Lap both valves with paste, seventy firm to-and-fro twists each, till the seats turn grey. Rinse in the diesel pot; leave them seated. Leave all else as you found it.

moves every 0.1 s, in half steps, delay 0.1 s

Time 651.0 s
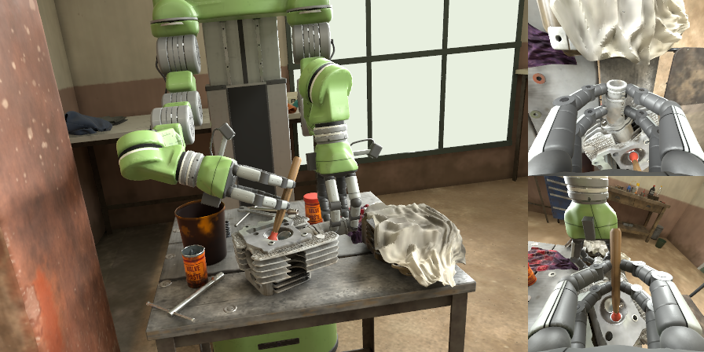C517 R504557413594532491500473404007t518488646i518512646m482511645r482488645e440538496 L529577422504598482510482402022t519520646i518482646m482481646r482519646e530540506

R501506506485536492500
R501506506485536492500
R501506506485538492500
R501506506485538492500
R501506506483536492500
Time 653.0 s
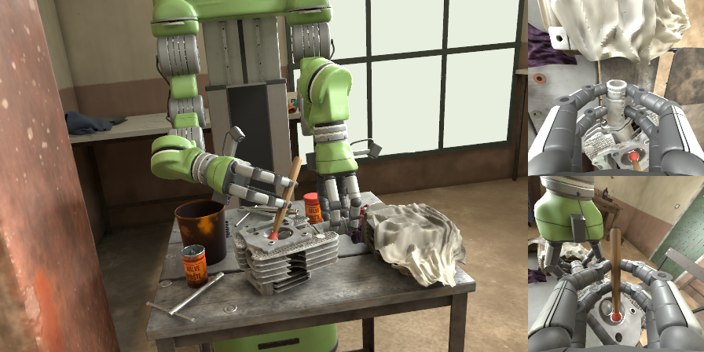C517 R504557414588522457467462414007t518488646i518512646m482511646r482488645e441553517 L529577422504598482511482402022t519520646i518482646m482481646r482519646e530540506

R497502495515464510500
R497502495515462510500
R497502495515462510500
R498502498513468510500
R498504502501494504500
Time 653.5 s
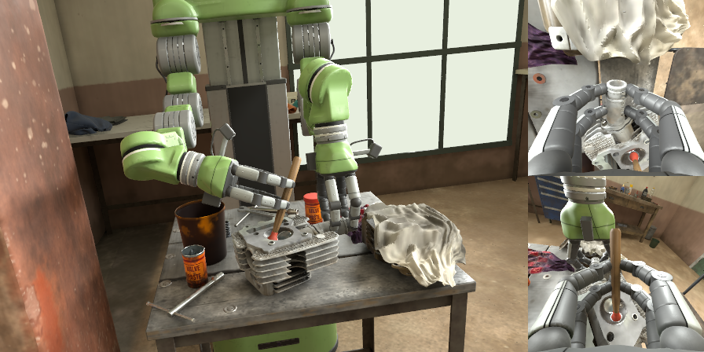C517 R504557413594532492501474404007t518488646i518512646m482511645r482488645e440538495 L529577422504598482511482402022t519520646i518482646m482481646r482519646e530540506

R499506506490520499500
R499506508487534494500
R499506508485536492500
R501506506485536492500
R501506506485536492500
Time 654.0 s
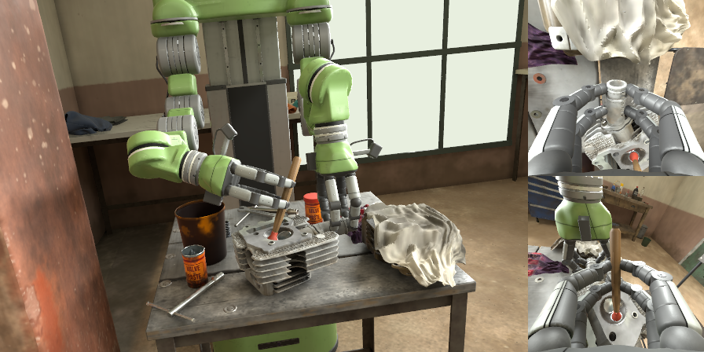C517 R504557414593529476486469406007t518488646i518512646m482511646r482488645e440545505 L529577422504598482511482402022t519520646i518482646m482481646r482519646e530540506

R501506506485536492500
R501506506485536492500
R501506506485538492500
R503506506485538492500
R503506505485538492500
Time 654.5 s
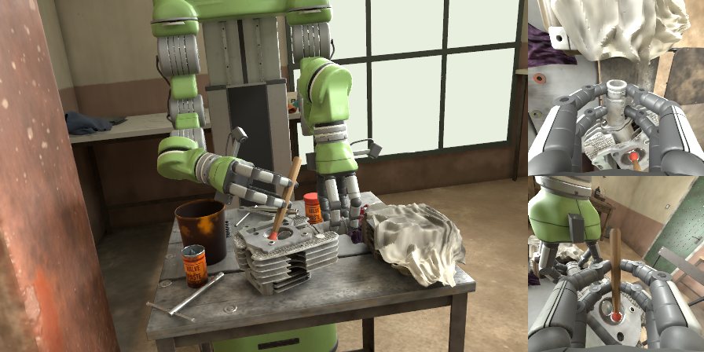C517 R504557414581517444454460421007t518488646i518512646m482511646r482488645e441557525 L529577422504598482511482402022t519520646i518482646m482481646r482519646e530540506

R503506505485536494500
R501506504485536494500
R501506504485536492500
R501506504489524494500
hold
